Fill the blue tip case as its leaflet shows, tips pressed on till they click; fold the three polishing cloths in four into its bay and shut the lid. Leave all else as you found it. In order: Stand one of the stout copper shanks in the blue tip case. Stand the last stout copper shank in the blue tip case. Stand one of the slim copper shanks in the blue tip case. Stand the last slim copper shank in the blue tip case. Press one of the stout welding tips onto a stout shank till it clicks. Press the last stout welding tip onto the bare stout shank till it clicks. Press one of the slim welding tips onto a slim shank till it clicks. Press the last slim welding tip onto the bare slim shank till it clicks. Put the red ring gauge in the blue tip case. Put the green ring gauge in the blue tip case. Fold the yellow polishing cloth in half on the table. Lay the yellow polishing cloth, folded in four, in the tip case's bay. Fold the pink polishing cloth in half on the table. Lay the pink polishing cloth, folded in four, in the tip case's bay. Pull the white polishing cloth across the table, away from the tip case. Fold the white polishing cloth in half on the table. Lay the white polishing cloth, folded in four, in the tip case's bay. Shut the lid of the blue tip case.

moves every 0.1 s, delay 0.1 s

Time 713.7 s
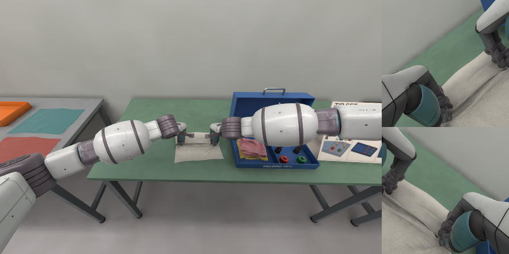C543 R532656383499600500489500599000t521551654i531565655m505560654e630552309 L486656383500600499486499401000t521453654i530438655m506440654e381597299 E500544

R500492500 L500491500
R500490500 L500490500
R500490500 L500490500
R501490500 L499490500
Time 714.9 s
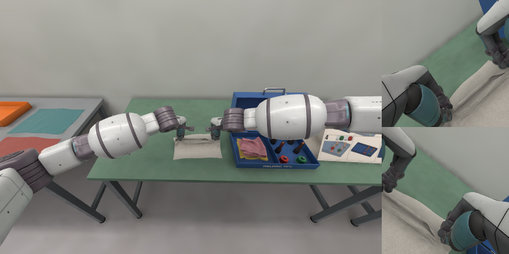C543 R532646383500600500489500599000t520557652i531565655m506558653e631546308 L486646383500600500486500401000t521453654i530438655m506440654e380593300 E500544

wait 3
R500499500 L500499500
R500497500 L500498500
R500495500 L500495501
R500493500 L500493501e500494504
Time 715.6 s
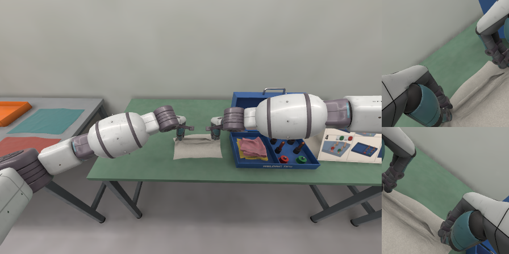C543 R532645383500600500489500599000t520557652i531565655m506558653e631546308 L486645383500600500486500401000t521453654i530438655m506440654e380593300 E500544

R499491501 L500491501
R499490501 L500491501
R499489502500501500500 L501490501
R500489502e500491500 L501489501500500501500
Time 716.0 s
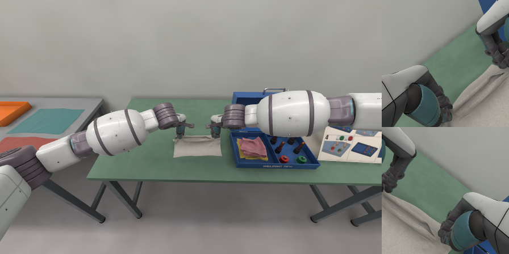C543 R532641383500600500489500599000t520557652i531565655m506558653e632544308 L486642383500600500486500401000t521453654i530438655m506440654e380591301 E500544

R500489502 L500489501
R500489501 L500490502
R500491501 L500492502
R499489502 L501490502
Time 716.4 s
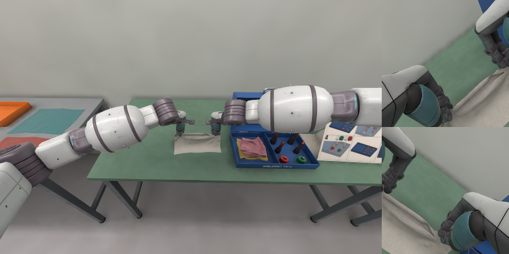C543 R532637384500600500490500599000t520557652i531565655m506558653e632541308 L486638384499600500486500401000t521453654i530438655m506440654e380589303 E500544

R500489503 L500489502
R500489503 L500489503
R500490503 L500490503
R500490503 L500490502
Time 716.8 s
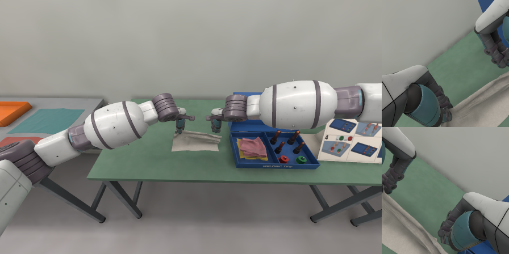C543 R532632385500600500490500599000t520557652i531565655m506558653e632539308 L486633385500600500486500401000t521453654i530438655m506440654e381587304 E500544

R500490503 L500490502
R500489503t501495501i498500499m500505501 L500490503
R500490502m500507501 L500491503
R500492502i499499499 L500492502e500493504
